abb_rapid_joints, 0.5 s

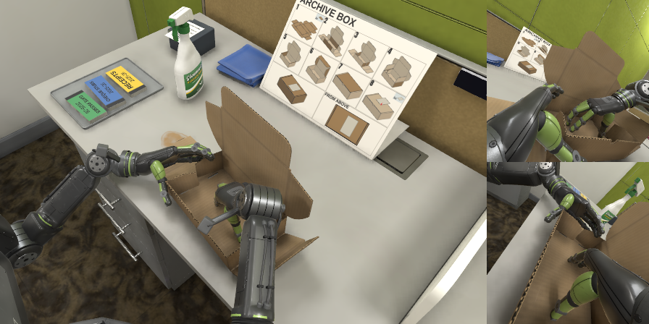R joints 70 18 -63 77 86 -72 -33, 522 16 14, 1 1 -100, 12 99 1, 96, tips 15 -10 123, 21 102 125, 3 112 123, -13 106 122, -28 104 102. L joints 4 12 6 118 66 -50 24, 487 127 66, 29 -92 -27, -93 -21 -30, 96, tips 15 25 115, 21 -121 114, 5 -123 113, -7 -122 112, -29 -115 94. Torso joints 230. Base. Camera 273 -398 781, 37 54 -76, 83 -56 1
T_ROB_R: MoveAbsJ [70.1,18.3,-63.3,76.8,86.2,-72.0,-33.2], vmax, fine, tool0;
T_ROB_R: g_MoveTo 96.0;
T_ROB_R: Set_thumb [14.6,-10.4,123.3];
T_ROB_R: Set_index [21.0,102.4,125.3];
T_ROB_R: Set_middle [2.6,112.0,123.2];
T_ROB_R: Set_ring [-12.6,106.5,121.8];
T_ROB_R: Set_little [-28.0,104.4,102.0];
T_ROB_L: MoveAbsJ [4.0,11.6,6.1,118.3,65.7,-49.5,24.4], vmax, fine, tool0;
T_ROB_L: g_MoveTo 96.0;
T_ROB_L: Set_thumb [15.2,24.7,115.2];
T_ROB_L: Set_index [20.7,-120.7,113.7];
T_ROB_L: Set_middle [5.2,-122.9,113.3];
T_ROB_L: Set_ring [-6.6,-121.8,112.1];
T_ROB_L: Set_little [-28.5,-115.4,93.9];
Set_torso [230.2];
Set_base [0.0,0.0,0.0];

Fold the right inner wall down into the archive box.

T_ROB_R: MoveAbsJ [80.5,17.3,-62.1,75.0,91.9,-80.4,-29.1], vmax, fine, tool0;
T_ROB_R: Set_thumb [15.5,-12.5,122.8];
T_ROB_R: Set_index [20.7,106.1,124.3];
T_ROB_R: Set_middle [4.4,106.7,124.9];
T_ROB_R: Set_ring [-12.6,105.6,121.9];
T_ROB_R: Set_little [-28.5,104.3,102.6];
T_ROB_L: MoveAbsJ [4.3,11.5,6.0,117.7,65.2,-50.4,25.9], vmax, fine, tool0;
T_ROB_L: Set_thumb [15.2,21.7,117.1];
T_ROB_L: Set_index [20.6,-117.2,116.3];
T_ROB_L: Set_middle [3.7,-119.8,116.9];
T_ROB_L: Set_ring [-12.9,-115.7,116.3];
T_ROB_L: Set_little [-28.1,-113.4,95.8];
Set_torso [228.7];
Set_base [0.0,0.1,0.0];
